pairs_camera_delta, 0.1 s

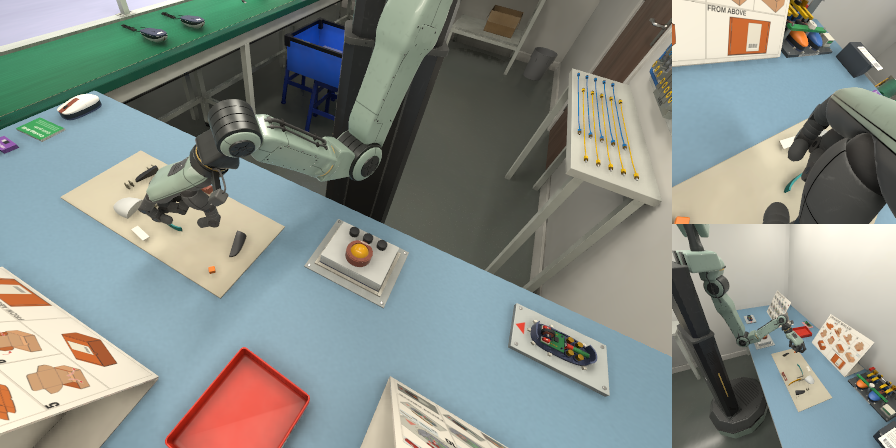R -307 0 645, -12 63 77, -99 -9 -8, 30, tips 21 22 129, 22 90 131, 8 52 90, -13 48 79. Base. Camera 621, 11 -64 -76

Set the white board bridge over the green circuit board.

position x=-51 y=-6 z=+11 rotation rx=-1.6 ry=+9.2 rz=+11.1 grip=+1 thumb thumb_x=+0 thumb_y=+0 thumb_z=+0 index index_x=-1 index_y=+0 index_z=+0 middle middle_x=+0 middle_y=+0 middle_z=+0 ring ring_x=+0 ring_y=+0 ring_z=-1 | base forward=+0 left=+0 turn_left=+0.0
